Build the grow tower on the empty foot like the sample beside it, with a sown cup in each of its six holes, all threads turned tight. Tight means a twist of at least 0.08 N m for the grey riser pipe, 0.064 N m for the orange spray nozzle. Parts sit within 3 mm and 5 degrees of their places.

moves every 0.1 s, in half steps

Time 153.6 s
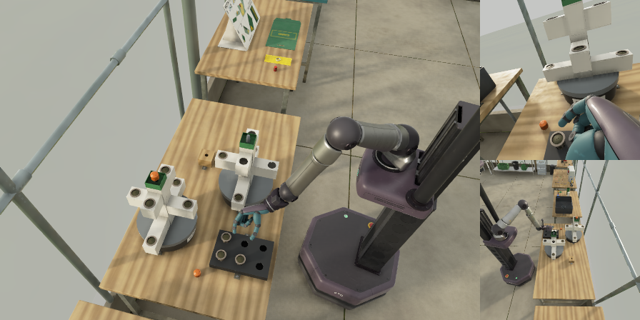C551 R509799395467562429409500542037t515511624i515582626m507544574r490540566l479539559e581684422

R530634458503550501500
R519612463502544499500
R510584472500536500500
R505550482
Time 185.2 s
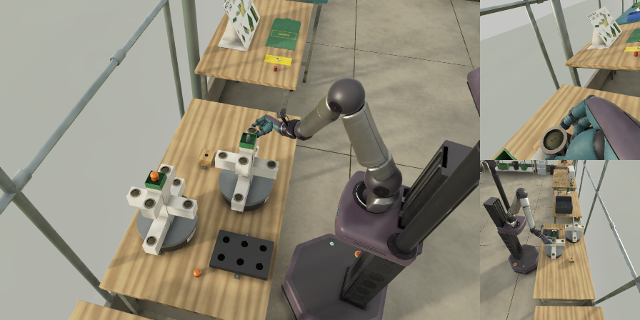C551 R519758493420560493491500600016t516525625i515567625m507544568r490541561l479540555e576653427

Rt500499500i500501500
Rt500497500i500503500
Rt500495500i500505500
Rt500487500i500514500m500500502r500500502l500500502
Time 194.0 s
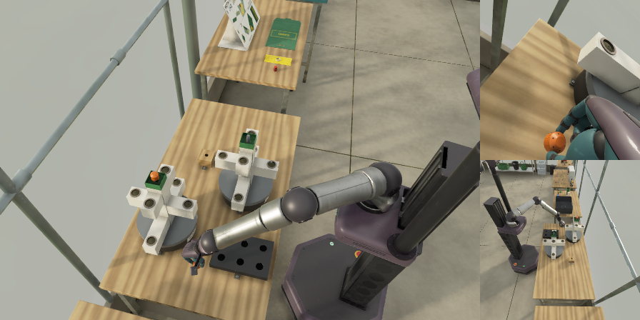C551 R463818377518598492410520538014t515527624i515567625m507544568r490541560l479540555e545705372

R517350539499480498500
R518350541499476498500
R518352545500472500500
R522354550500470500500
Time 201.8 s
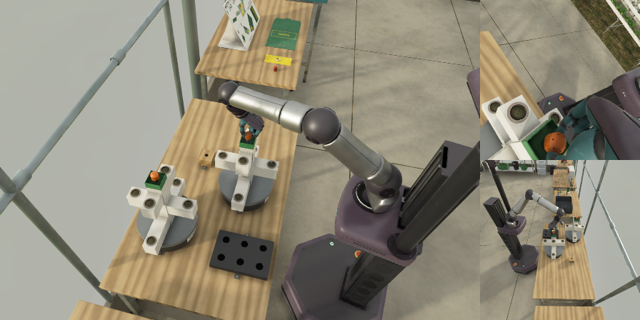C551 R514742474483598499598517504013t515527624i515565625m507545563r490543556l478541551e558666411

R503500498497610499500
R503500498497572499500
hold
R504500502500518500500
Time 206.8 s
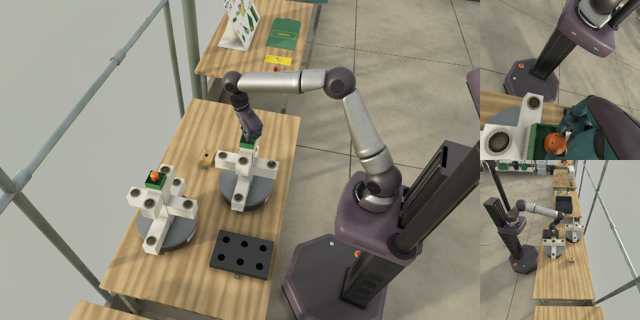C551 R513742474484598513576521438016t515525624i515570625m506543574r490540566l479539559e580665456

hold
Rt500499500i500497500
Rt500498500i500497500
Ri500497500
Ri500497500
Rt500502500i499500500
Rt500507499i500496499m500500499r500500499
Rt501510498i501492498m500500497r500500497l501500497
R502498499500502500500t500506499i501494499
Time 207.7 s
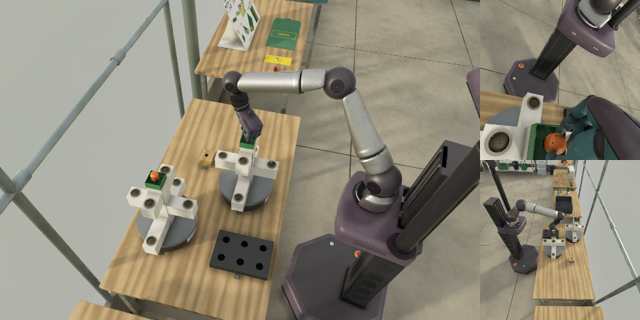C551 R514742474484598513576521438013t515526624i515566625m506543573r490540565l479539558e580665456

R502498499500522500500t501507499i501493499m500500497r500500497
R501500497500550500500m500500497r500500497l500500497
R501500497501590502500t501508498i501492498m500500497
R498500497501622502500m500500497r500500497l500501498
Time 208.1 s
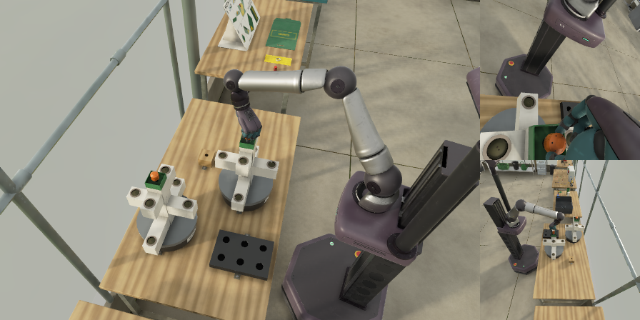C551 R513742474487598517562521424013t515526624i516566625m506543569r491540561l479539555e580664456

R496500498499644503500t501509498m500500497r500500497l500501498
R496500501498654501500t501510498i501491498m500500497
R496498501498658501500t501512497i501490497m500500497r499501498l500501498
R497498502498660501500t501513497i501488497
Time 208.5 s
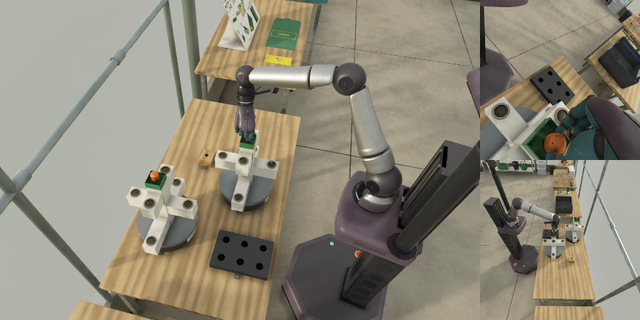C551 R513742474502598521491522403013t515526624i515565625m506543565r490540558l479540552e587659454

R498498504498660501500m500501498l500501499
R498500504499660503500r500501499l500501499
R499500506501660502500m500501499
R500500507501660502500
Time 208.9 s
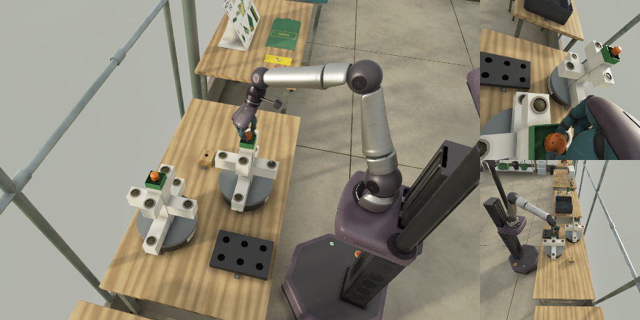C551 R513742474517598513421521443013t515527624i515565625m506545563r490541557l478541551e593651445

R503500508501656502500r500502499
R503500508501652502500
R504500507501646502500
R506498506501640502500
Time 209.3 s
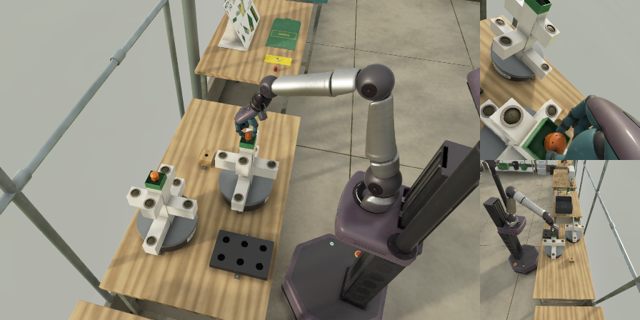C551 R513742474521598496404522519013t515527624i515566625m506545563r490543556l478542551e595646431

R506498506501636502500
R508500504501636502500
R508500504500638500500
R509500503500646500500e436518425
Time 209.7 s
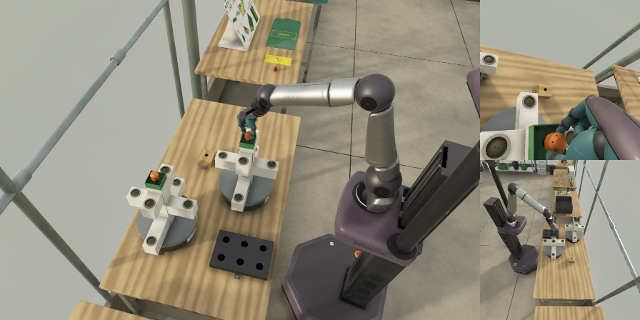C551 R513742475512598483441521578013t516527624i515566625m506545563r490543556l478542551e590645419

R509500503502652499500
R510500501502658499500
R511498498503660498500
R511498498502660499500
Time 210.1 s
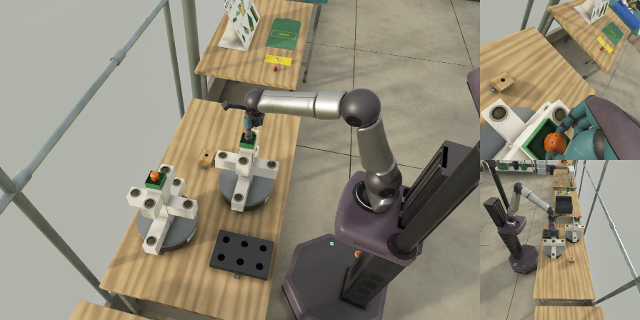C551 R513742475496598479516522596013t516527624i515565625m506545563r490543556l478542551e579650410

R509500496501660497500
R508500494499660498500
R507500493499660498500
R507500493500660500500
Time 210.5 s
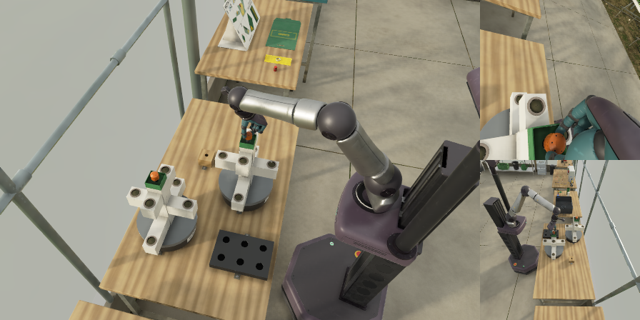C551 R514742475481598489583521551013t516527624i515565625m506545563r490543556l478542551e565659408

R504500492500656500500
R503500493497636499500
R503500493497608499500
R502500496497570499500
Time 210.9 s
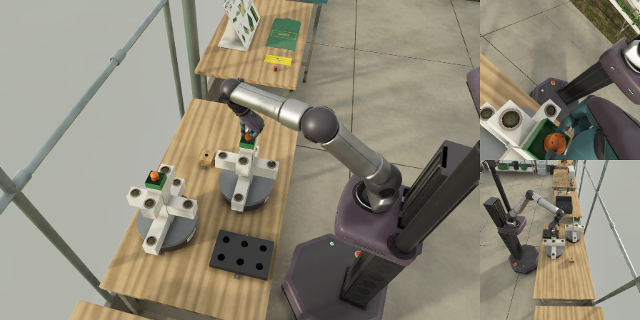C551 R514742474479598505596521480013t516527624i515565625m506545563r490543556l478542551e557667413

hold
Rt499513496i502488496
hold
hold
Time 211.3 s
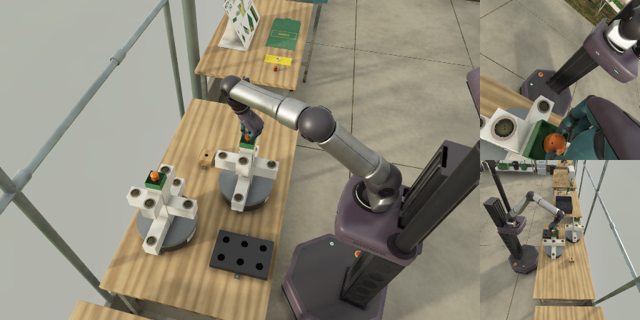C551 R514742474481598507591521465014t515526624i515564625m506545563r490543556l478542551e556668414

R503498501
Rt499510498i501492498
R503498501501496502500t500503499i501497499
R503498501501488502500t500499500i500501500
R503498501500468500500t500497500i500503500
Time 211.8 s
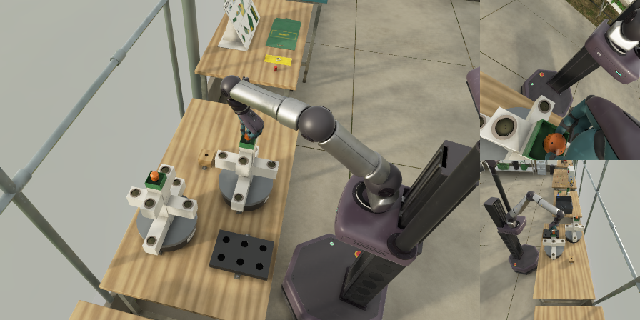C551 R514742474480598507592521468016t516524624i515566625m506545563r490543556l478542551e557668414

R504498502500442500500t500495500i500505500
R503498505500406500500
R503498505500376500500t500498500i500503500m500499503r500499502l500499501
R502498506500356500500i500502500m500499506r500497503l501497503
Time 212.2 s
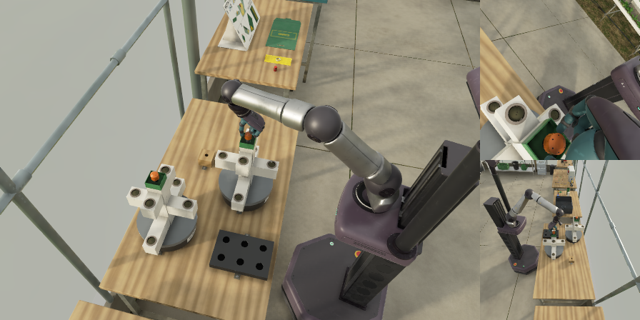C551 R514742474479598496597522515022t515520624i515571625m506544565r490542557l478541551e560664411

R502498506502346499500i500502500m500500506r500498506l501498505
R500498507502342499500m500500506r500499504
R499498506503340501500m500500505l500500502
R495500503503340501500m500500504r500500502l500500502
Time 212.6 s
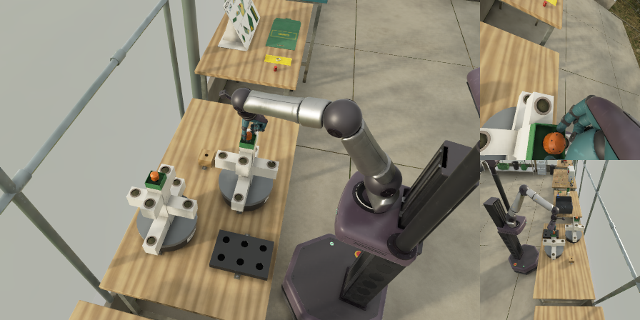C551 R514742475488598482554522581023t515520624i515572625m506544572r490540562l479539556e570655407

R497500502503340501500
R496498501503340501500r500500502
R496498501501342502500m500500501r500500502l500500502
R497498499501348502500r500500502
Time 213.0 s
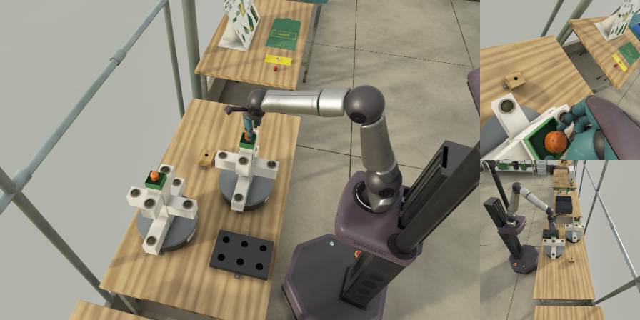C551 R513743474506598479475522594023t515520624i515573625m506544574r490540564l478539558e583647412

R497496499501354502500r500500502
R497496499502360503500l501500501
R499496498502364503500
R499496498502364503500
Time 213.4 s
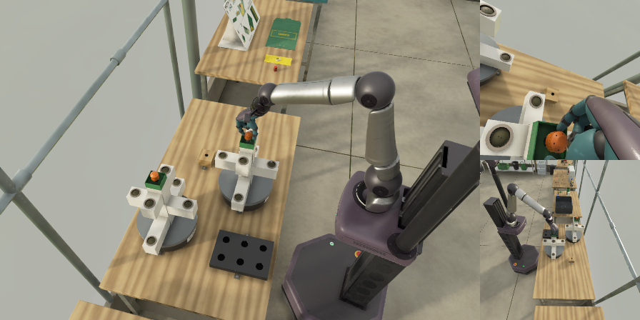C551 R513743474519598489417522552023t515520624i515573625m506544574r490540566l479539559e592645423

R501496497499360503500
R499496496499354503500
R501498494497348502500
R501496494497344502500
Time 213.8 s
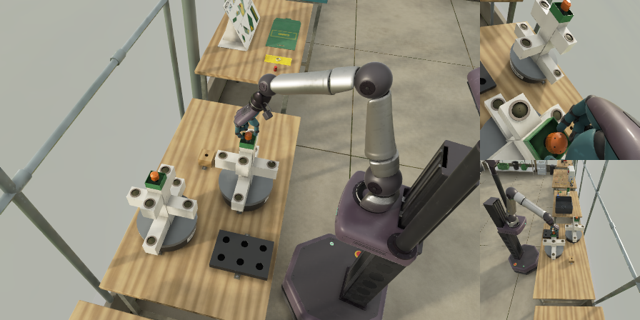C551 R513743474522597506405522480023t515520624i515573625m506544574r490540566l479539559e595647436

R504496495497342502500
R507496496497340502500
R509498496497340502500
R511498498498340501500
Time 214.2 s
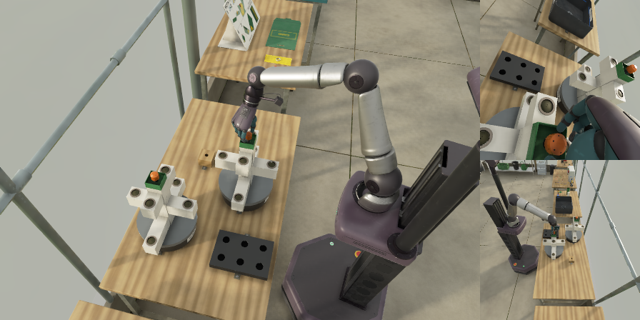C551 R513742474510598519452522415023t515521624i515573625m506544574r490540566l479539559e591654449

R509500499498342501500
R509500499499342498500
R507500500499342498500
R508498502499348498500
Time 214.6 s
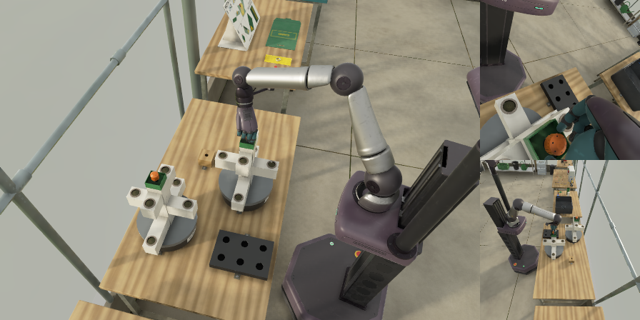C551 R514742474492598520532522408023t515521624i515573625m506544574r490540566l479539559e585662456

R507498503499370498500
R506498501499400498500
R504498499501438497500
R503500501500468500500
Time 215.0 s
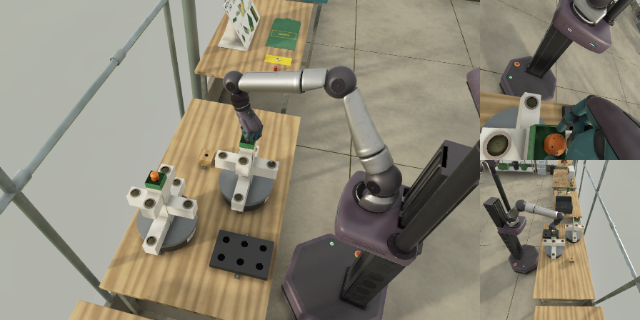C551 R514742474484598513574521436023t515521624i515573625m506544574r490540566l479539559e580665456

R502500499
R502500499500496500500
hold
hold
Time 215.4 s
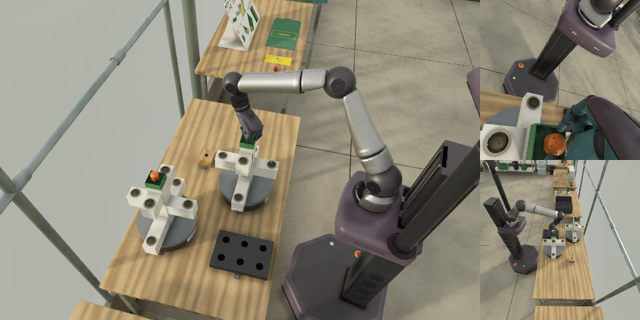C551 R514742474484598513576521438023t515521624i515573625m506544574r490540566l479539559e580665456

R503498501t500505500i500497500
hold
Ri500497500
Rt500499500i500497500
Ri500497500
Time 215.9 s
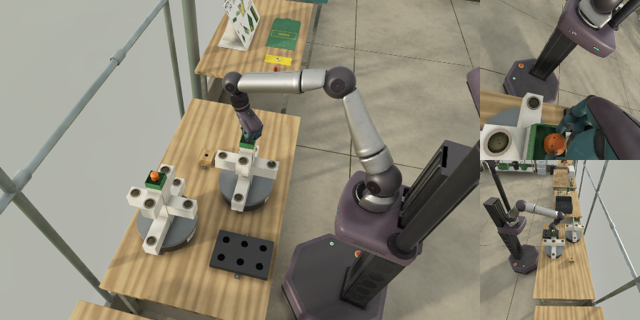C551 R514742474484598513576521438018t515523624i516568625m506544574r490540566l479539559e580665456

Ri500497500
Ri500497500
Ri500497500
Ri500497500
Ri500496500
Rt500502500i500499500
Rt500507499i500495499m500500498r500500499l500500499
Rt500512498i501490497m500500497r500500497l500500497
Rt501512497i502489496m500500497
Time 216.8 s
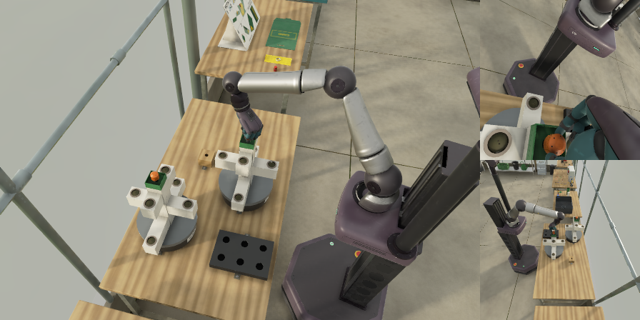C551 R514742474484598513576521438014t515525624i515564625m507544572r490540565l479539558e580665456

R502500499500508500500t501513497i502487496m500500497r500500497l501500497
R502500499501530502500m500500497r500500497l501501497
R501500497501562502500m500500497
R499498498501600502500m500500497r500500497l500500498
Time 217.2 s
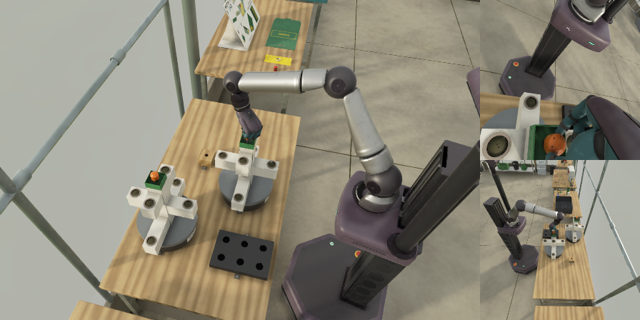C551 R514742474485598515568521430014t515525624i516563625m507544569r491540561l479540554e581664456

R496500498500630500500m500500497l500500498
R496498498500648500500m500500497r499501497e535468484
R496498501500656500500
R496498501499658503500i502488497m500500497l500501499
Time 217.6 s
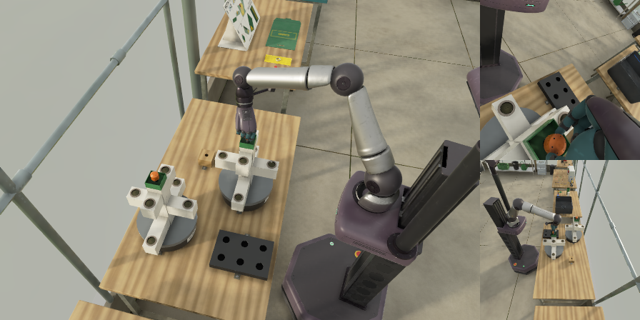C551 R513742474499598522505522403014t515525624i515564625m507544565r490541558l479540552e585660455

R495500503499660503500
R496500505499660503500m500501498r500501499l500501499
R499500506501662502500
R500500507501662502500
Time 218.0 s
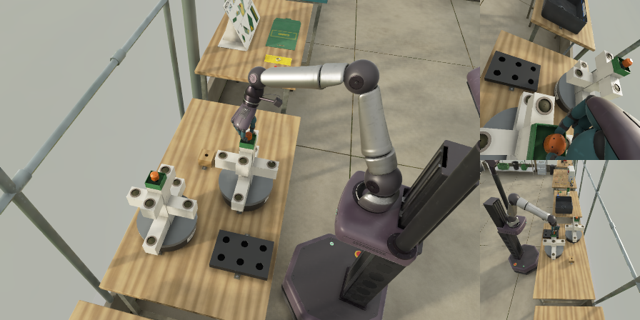C551 R513742474516598515430522432014t514525624i516564625m507545563r490542557l478541551e592653447

R503500508501660502500t503513497r500501499l500501499
R504500509501654502500
R506500508501650502500
R507500507503644501500
